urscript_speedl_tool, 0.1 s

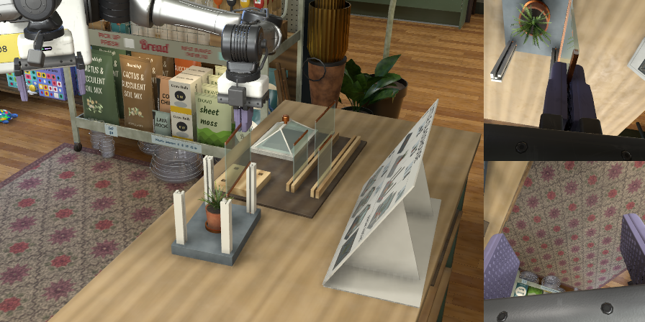R -358 450 1137, 0 100 0, -96 0 -29, 94. L -1 569 1232, 1 100 0, 95 -1 -33, 2. Base. Camera 840, 0 47 88, 100 1 0

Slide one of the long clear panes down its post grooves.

speedl(in_tool([0.000, 0.000, 0.000, 0.00, 0.00, 0.00]), a=5) # right
rq_move(0) # right
speedl(in_tool([0.012, 0.000, 0.040, 0.00, 0.00, 0.00]), a=5) # left
rq_move(255) # left
set_base([0.000, 0.000, 0.00])
